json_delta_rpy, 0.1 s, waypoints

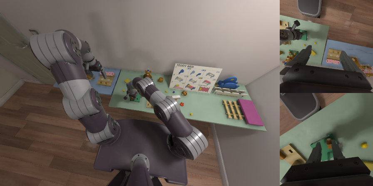R 436 144 60, 0 0 -100, 33 94 0, 35. L 419 376 383, 0 0 -100, 0 100 0, 94. Base. Camera 10 13 909, 50 7 -86, 14 -99 0

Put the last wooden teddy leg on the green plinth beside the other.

{"right": {"position": {"x": -18.5, "y": -77.4, "z": 28.4}, "rotation": {"roll": 0.2, "pitch": -0.6, "yaw": 6.4}}, "left": {"position": {"x": -0.4, "y": -0.4, "z": 0.2}, "rotation": {"roll": 0.1, "pitch": -0.1, "yaw": 0.0}}, "base": {"forward": 0.1, "left": -0.3, "turn_left": 0.0}}
